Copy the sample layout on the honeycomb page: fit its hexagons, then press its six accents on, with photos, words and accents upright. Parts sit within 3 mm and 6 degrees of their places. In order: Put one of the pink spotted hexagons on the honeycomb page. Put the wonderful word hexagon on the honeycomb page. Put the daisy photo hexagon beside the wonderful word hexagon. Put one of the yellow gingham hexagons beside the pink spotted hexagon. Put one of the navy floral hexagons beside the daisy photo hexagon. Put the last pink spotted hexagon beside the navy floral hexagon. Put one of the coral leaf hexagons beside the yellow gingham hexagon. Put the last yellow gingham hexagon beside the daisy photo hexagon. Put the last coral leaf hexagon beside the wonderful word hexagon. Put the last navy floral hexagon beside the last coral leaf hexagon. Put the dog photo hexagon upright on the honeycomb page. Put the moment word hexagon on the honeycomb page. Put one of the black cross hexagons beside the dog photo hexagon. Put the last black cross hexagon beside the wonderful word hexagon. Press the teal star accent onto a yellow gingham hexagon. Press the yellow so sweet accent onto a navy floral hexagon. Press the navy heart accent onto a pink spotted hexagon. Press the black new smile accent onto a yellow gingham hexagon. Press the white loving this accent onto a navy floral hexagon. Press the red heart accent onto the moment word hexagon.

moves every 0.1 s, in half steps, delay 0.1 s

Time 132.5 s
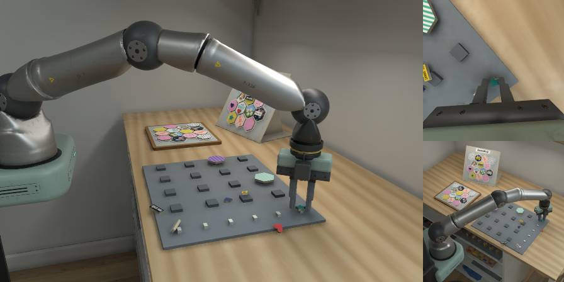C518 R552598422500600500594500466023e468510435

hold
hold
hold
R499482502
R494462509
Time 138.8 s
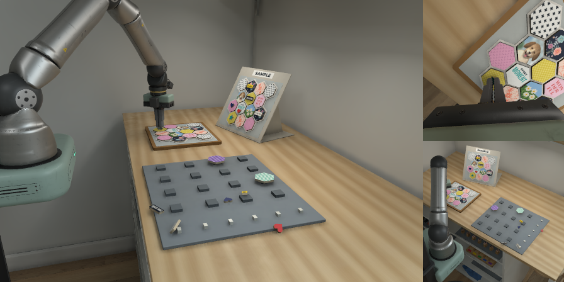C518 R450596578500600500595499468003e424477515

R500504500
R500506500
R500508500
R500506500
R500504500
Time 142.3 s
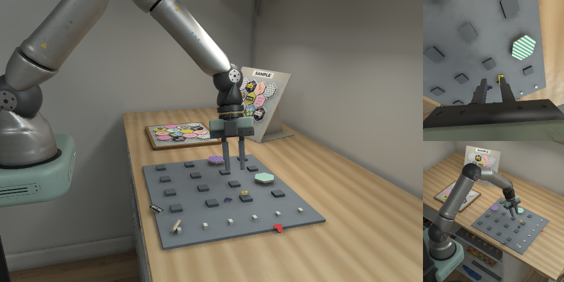C518 R519588450508595469599488490026e446472464

R511528478496498499500
R502514494496498499500
R502504501
hold
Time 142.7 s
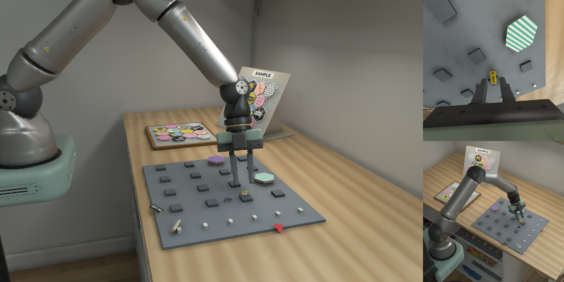C518 R522593443510593466599487493026e450476463

hold
R500510496
R499520491
R501522492
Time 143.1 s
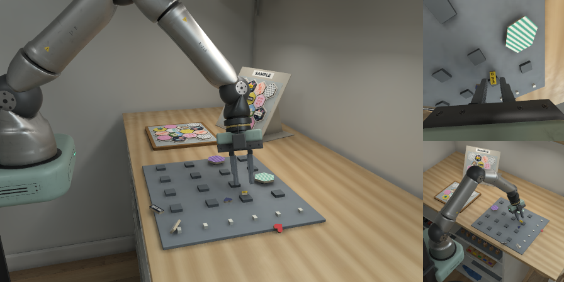C518 R522594443510593466599487493026e451477463

R502518494
R501512496
R500506496
hold
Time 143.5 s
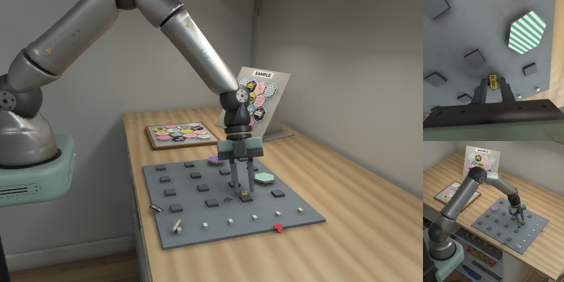C518 R523598442510593466599487493026e453479462

R500502500
R502502501500500500489
R500500500
hold
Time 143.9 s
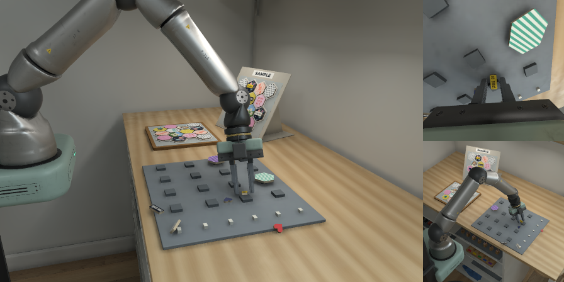C518 R523599441510593466599487493023e453479462

hold
R502500501500500500492
hold
hold
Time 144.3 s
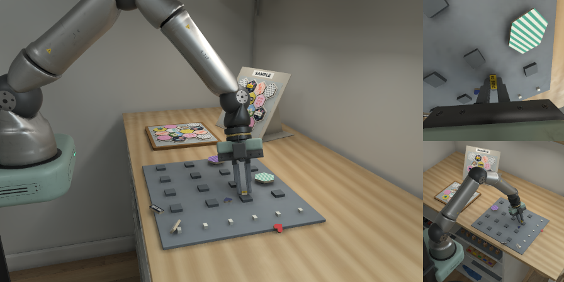C518 R523599441510593466599487493013e453479462

hold
R497482501
R497464507
R491452537504498501500
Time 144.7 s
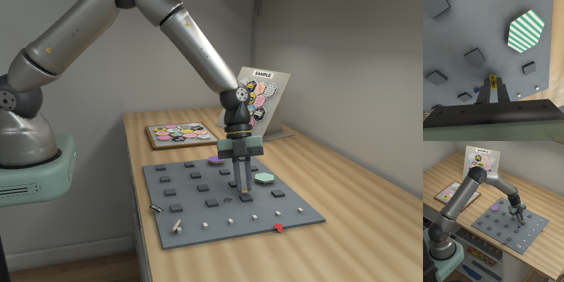C518 R522596442510593466599487493013e452478462

R484450573505496504500
R475464600505494504500
R470484613507492505500
R470496617508492507500
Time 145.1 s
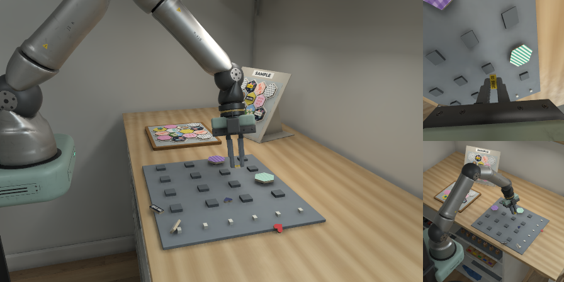C518 R518587459509595469599489496013e446472466

R469500619508492507500
R471502620507490505500
R470500622507490503500
R469500621509492506500
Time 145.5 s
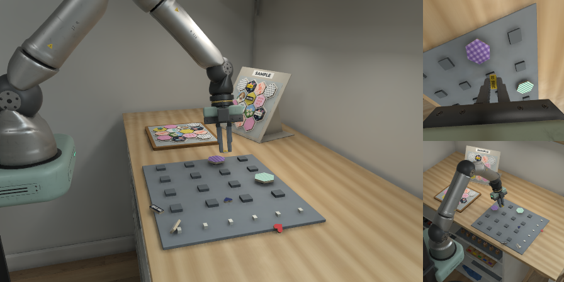C518 R511587486507597475600493503013e443471474

R469502619509492506500
R471502620509492504500
R470500622509490504500
R471500620509490504500
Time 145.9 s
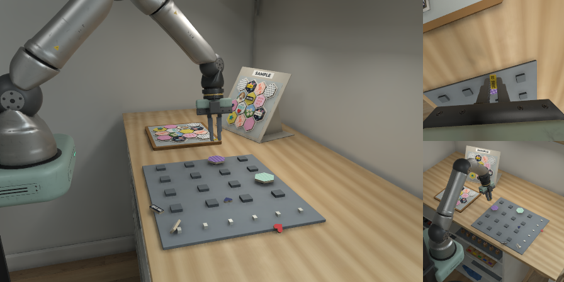C518 R504587513505598482599496509013e442472483

R471502620507492503500
R469500621507492503500
R469500619509490504500
R471500620509490504500
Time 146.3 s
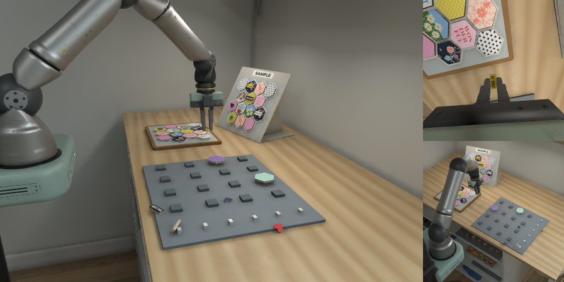C518 R497587540504599488599498516013e442477493

R471502620507490503500
R469504619507492503500
R471508615509492504500
R476520598510490502500
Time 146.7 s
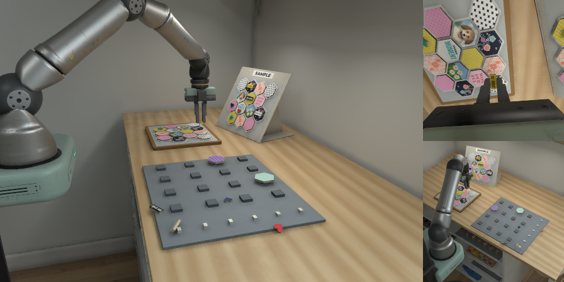C518 R490587567501600494597500523013e443485505

R480528576510490502500
R488530547
R497528518504496501500
R500516504
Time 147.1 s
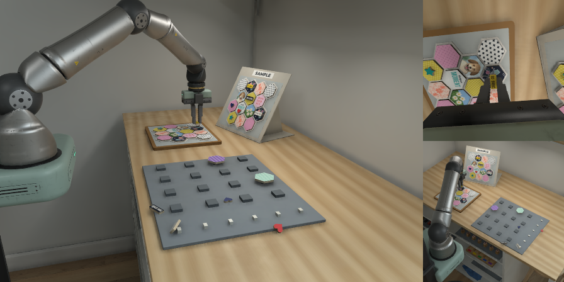C518 R486593581500600499596500528013e444493513

R500506500
hold
hold
R500506500
R500510500
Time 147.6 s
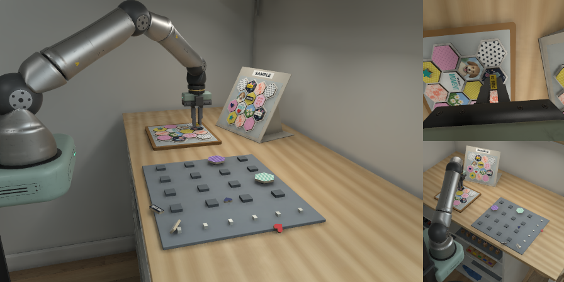C518 R486595582500600500596500529013e444495513

R500512500
R500510500
R500508500
hold
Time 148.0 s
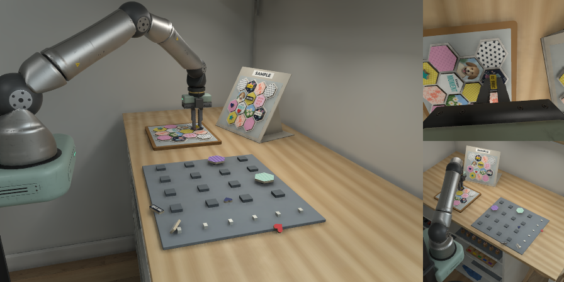C518 R486597582500600500596500529013e445496514

hold
R500502500500500500510
R500502500500500500507
R500498500
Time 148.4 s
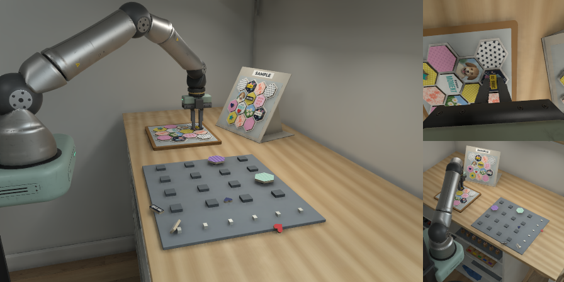C518 R486598582500600500596500529023e445496514

R500492500
R500486500
hold
R500496500
